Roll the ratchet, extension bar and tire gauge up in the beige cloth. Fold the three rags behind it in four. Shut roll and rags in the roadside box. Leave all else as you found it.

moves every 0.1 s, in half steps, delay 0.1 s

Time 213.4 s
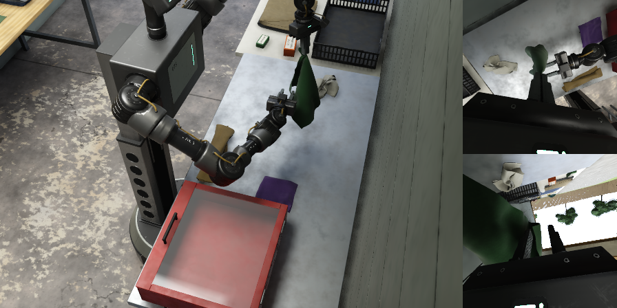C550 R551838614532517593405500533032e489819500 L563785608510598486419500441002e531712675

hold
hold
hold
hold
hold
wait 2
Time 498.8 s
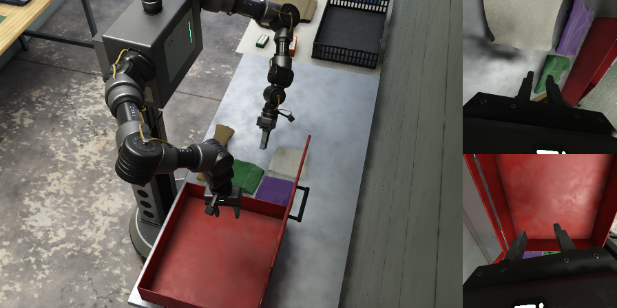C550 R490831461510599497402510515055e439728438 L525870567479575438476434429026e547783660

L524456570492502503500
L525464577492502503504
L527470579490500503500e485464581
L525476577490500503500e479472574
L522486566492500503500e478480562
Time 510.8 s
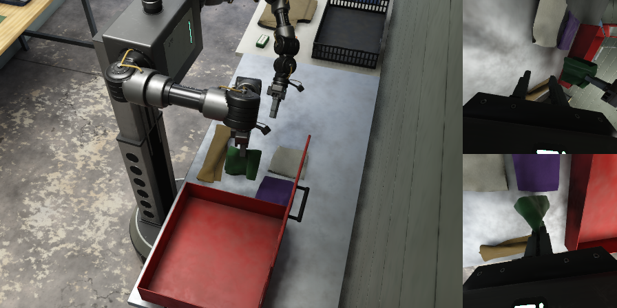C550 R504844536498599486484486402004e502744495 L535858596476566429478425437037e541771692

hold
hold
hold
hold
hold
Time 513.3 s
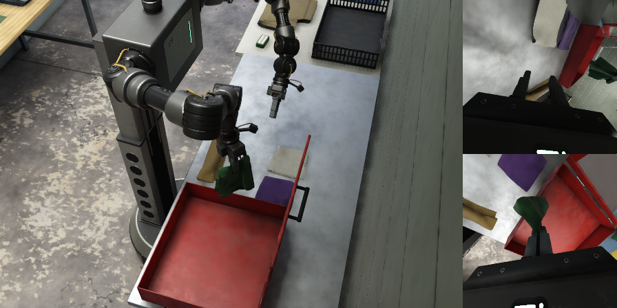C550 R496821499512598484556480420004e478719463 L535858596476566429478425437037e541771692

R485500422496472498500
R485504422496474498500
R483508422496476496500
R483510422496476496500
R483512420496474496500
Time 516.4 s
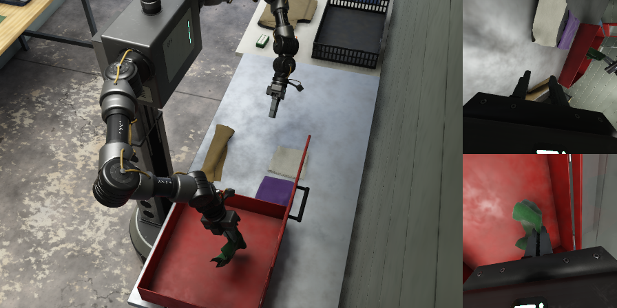C550 R498846446537592487587461470004e424748434 L534858596476567429478425437037e541771693

R374628539494500479500
R385608532495500484500
R420584521497500488500
R454560516497500490500e509534507
R473542514497500492500e540516505
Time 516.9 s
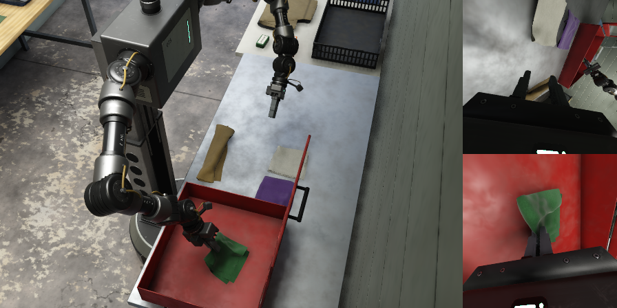C550 R478873452549586484581449472004e414764435 L534858596476567429478425437037e541771693

R483528507e542512506
R484520503498502498500e526512504
Re512508503
hold
hold
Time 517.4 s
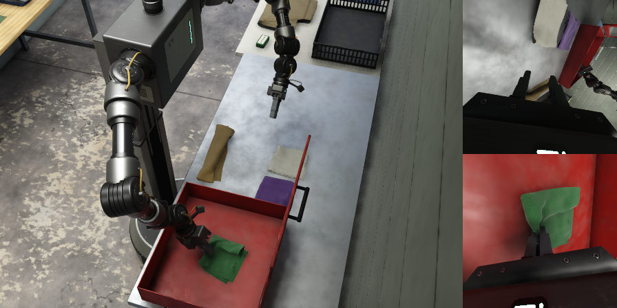C550 R474881454552583482579445472004e421767436 L535858596476566429478425437037e541771693

R502502502
hold
hold
hold
hold
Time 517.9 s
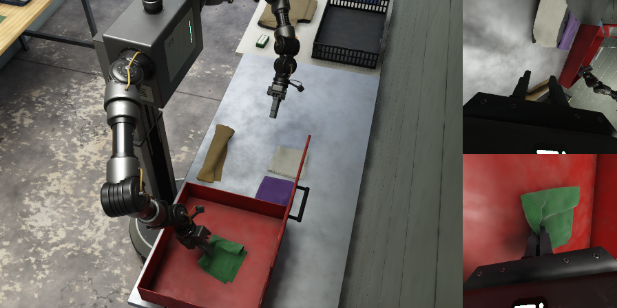C550 R474881454552583482579445472004e421767436 L535858596476566429478425437037e541771692

hold
hold
R502498502500500500510
R502496502500500500514
R500496504
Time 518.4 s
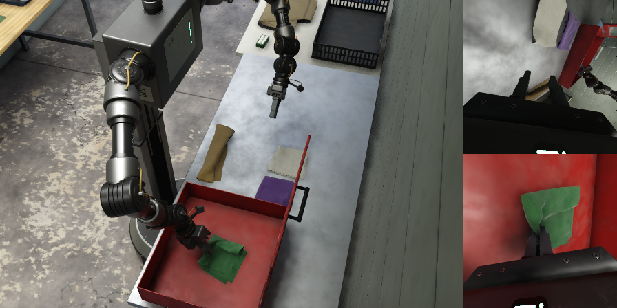C550 R474881454552583482579445472004e421767436 L535858596476566429478425437037e541771692

R499496506500498502500
R501496512502498504500e494500499
R502498518502500504500e494502499
R502500526502500504500e494508501
R499500530502500504500e492510501
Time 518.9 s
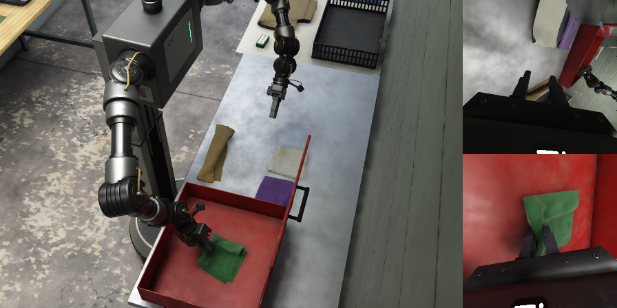C550 R474880457550585483580447472018e421767436 L535858596476566429478425437037e541771692

R495498530502500504500e488514503
R491498529502500504500e490508501
R490498527501500506500e494506501
R488496523503500508500e494500499
R486492517505500512500e492492497
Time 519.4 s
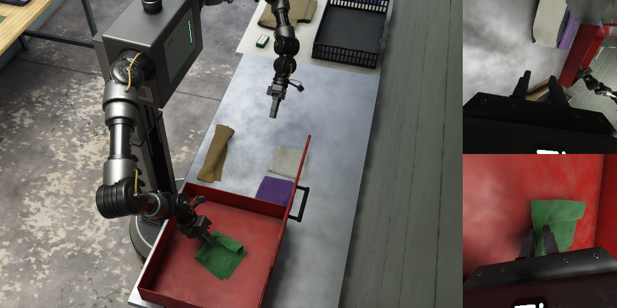C550 R473879464547587484582451472018e418770437 L535858596476566429478425437037e541771692

R489484511505500512500e492484495
R493470505505500514500e491476493
R498458502507500517503e497466492
R505446494506500519500e507460493
R515438485506500519504
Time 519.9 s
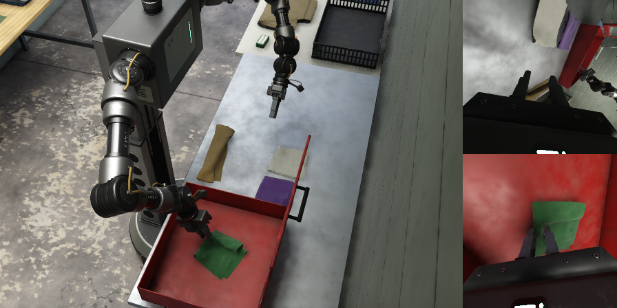C550 R470874467536593488587462470018e416765435 L535858596476566429478425437037e541771693

R526436474506500521500
R531444469504500518500
R522464476503500512500
hold
R500498498
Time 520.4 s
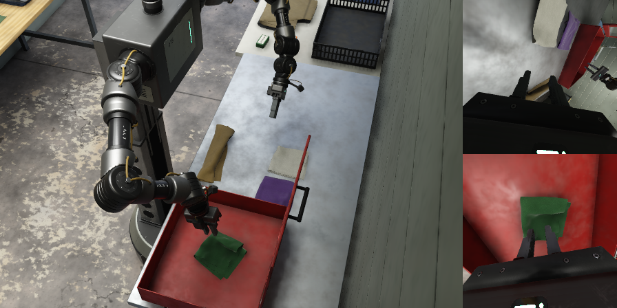C550 R476859461522597493592477468022e421755434 L535858596476566429478425437037e541771692

hold
R502496502500500500504
R505482508500500502500
R512466519500500504509
R523452534501500506500
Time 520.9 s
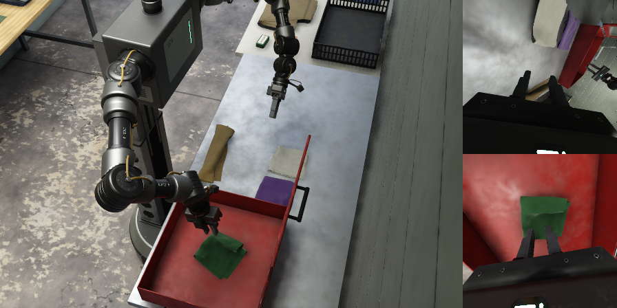C550 R476858462521598493592478468026e422754434 L535858596476566429478425437037e541771692

R532446547503500506506
R541454556501500508500
R547468564501500508504e604476525
R552486569501500508500
R554496569501500506504
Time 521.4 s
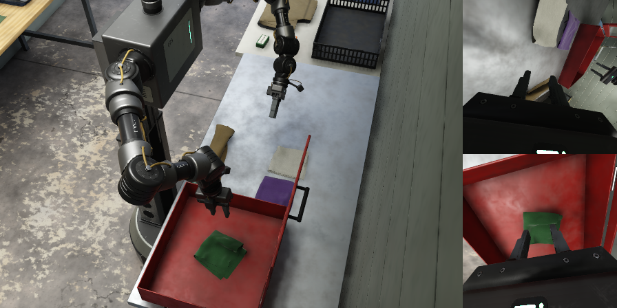C550 R485846474516599495593483468041e440748437 L535858596476566429478425437037e541771693

R556500569502500504500
R554502567502500504504
R556502567502500504500
R556504567502500504504
R556506569502500504500e579502561
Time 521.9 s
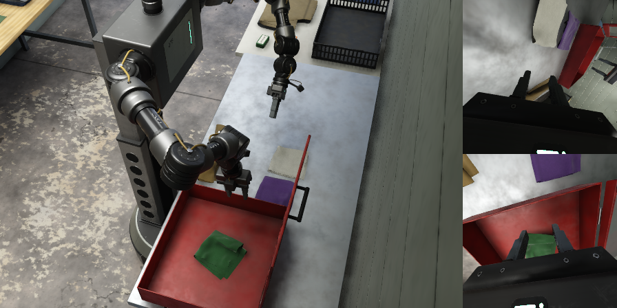C550 R500846492511599496594488468049e465748449 L535858596476567429478425437037e541771693

R554508569502500504500
R550518567502500504500
R547530564502500502504
R541542558502500502500
R539552554502500502500
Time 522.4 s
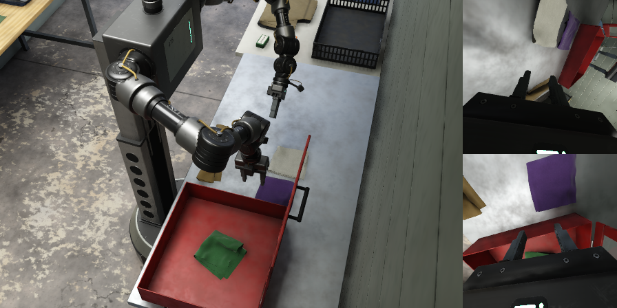C550 R514850510507600497594493468057e484752465 L535858596476566429478425437037e541771692

R534564549
R527570540500500502500
R517572530500500500500
R512570521
R505556510
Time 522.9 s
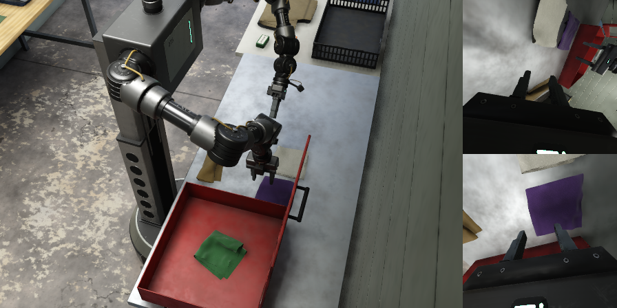C550 R522867522504600498594495467057e492765479 L535858596476566429478425437037e541771692

R502540504
R500520500
hold
R500500500
hold
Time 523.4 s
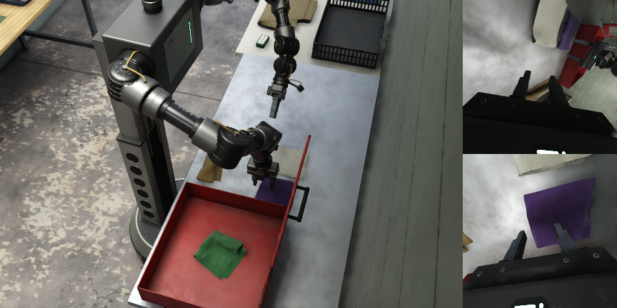C550 R523876523505600498594495467057e492771482 L535858596476566429478425437037e541771692

hold
R500506500
R502514500
R502522500
R504524502
R502526502
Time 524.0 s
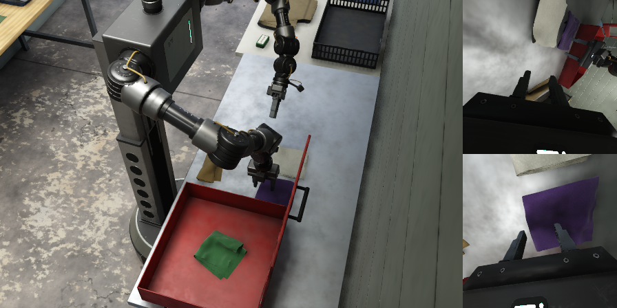C550 R524880523505600498594495467057e492773483 L535858596476566429478425437037e541771692

R500526500
R500520498
R500512500500500500496
R502506500
R504502498500500498494
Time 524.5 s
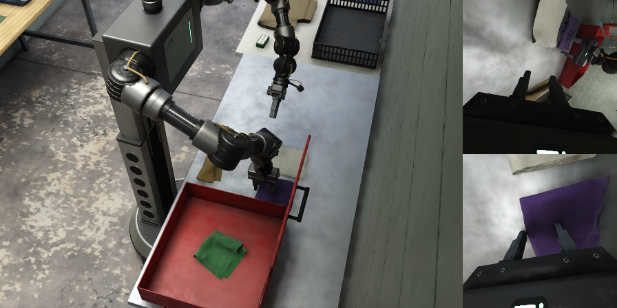C550 R524885523505600498594495467053e492777486 L535858596476566429478425437037e541771692

R506500499500500498495
R506500499498500498494
R506500499498500498494
R506500499500500498494
R506500497500500498495
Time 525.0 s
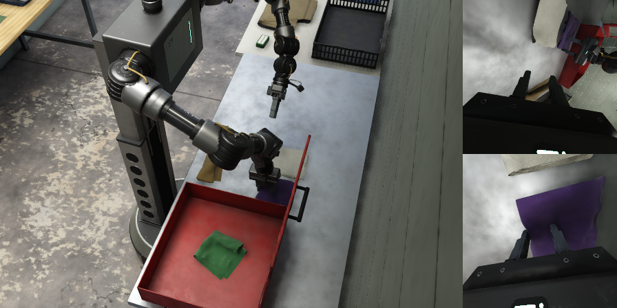C550 R525885523507600497594493467038e492777486 L535858596476566429478425437037e541771692

R506500497500500498494
R504500496498500498500
R504500498498500498494
R506498499
R506498499500500498494
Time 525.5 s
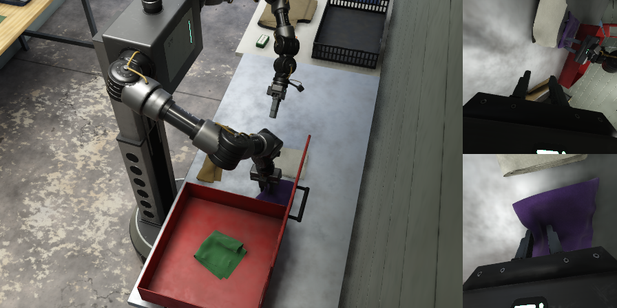C550 R527885522508600497594491467027e492777486 L535858596476566429478425437037e541771692

R506500499500500496500
R504500498500500498495
R504500496498500498500
R506500499498500498495
R506500499
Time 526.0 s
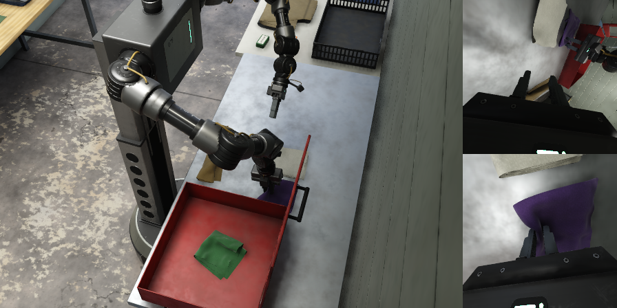C550 R529885521510599496594489468011e492777486 L535858596476566429478425437037e541771692

R506500499500500498497
R506498499
R504500496498500498497
R506500497498500496500
R504500498
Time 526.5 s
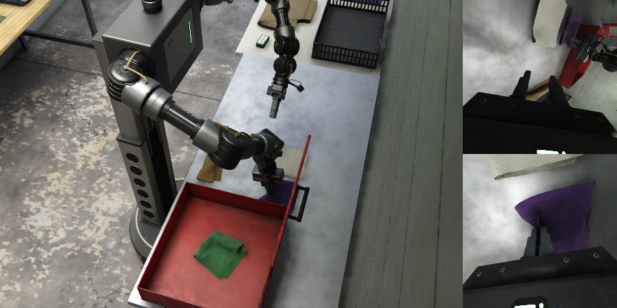C550 R530885521512599495594487468005e492777486 L535858596476566429478425437037e541771692

hold
R502500500
R500500500500500500504
R500500500
hold
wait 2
